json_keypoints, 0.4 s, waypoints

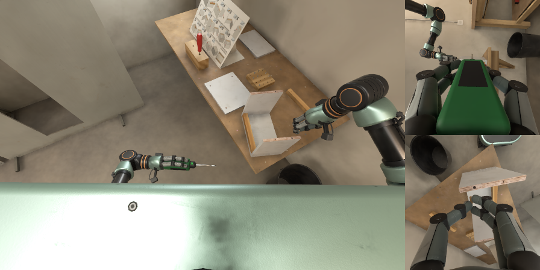R 400 -356 236, 10 7 -99, 2 100 7, 0, tips 0 -8 145, 12 6 147, -12 3 146. L 295 73 101, -7 -100 0, 0 0 -100, 35, tips 0 26 144, 12 -27 146, -12 -26 146. Base. Camera 113 0 786, 42 0 -91, 1 -100 0
{"right": {"points": [387.2, -364.4, 354.6, 399.4, -365.7, 234.8, 399.8, -345.7, 236.3], "thumb": [0.0, -8.5, 145.1], "index": [11.5, 6.3, 146.9], "middle": [-11.5, 3.2, 145.6]}, "left": {"points": [303.5, 192.3, 101.0, 295.4, 72.7, 73.1, 295.5, 72.5, 127.9], "thumb": [0.0, 25.7, 144.5], "index": [11.5, -26.6, 145.8], "middle": [-11.5, -26.0, 145.8]}, "base": [0.0, 0.0, 0.000]}

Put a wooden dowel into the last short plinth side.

{"right": {"points": [384.7, -354.8, 353.8, 397.0, -356.0, 234.0, 395.9, -336.1, 235.3], "thumb": [0.0, -4.4, 143.4], "index": [11.5, -0.3, 144.1], "middle": [-11.5, 2.6, 145.4]}, "left": {"points": [303.5, 192.3, 101.7, 295.5, 72.7, 80.8, 295.5, 72.5, 121.1], "thumb": [0.0, -16.2, 119.7], "index": [11.5, 6.1, 132.4], "middle": [-11.5, 8.3, 130.6]}, "base": [-0.1, 0.0, 0.000]}
